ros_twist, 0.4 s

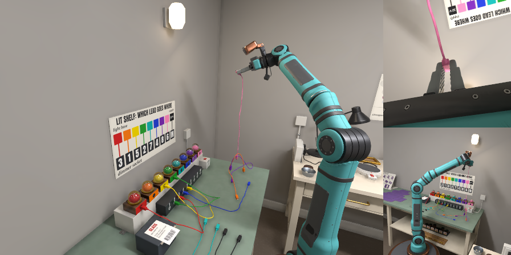R 584 -221 662, 89 26 -37, -28 96 0, 12. Camera 6 828 681, 64 -71 -29, -74 -67 1

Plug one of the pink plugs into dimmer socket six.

twist: {linear: {x: -0.075, y: 0.095, z: -0.028}, angular: {x: 0.00, y: 0.00, z: 0.00}}
gripper: {position: 0.000}
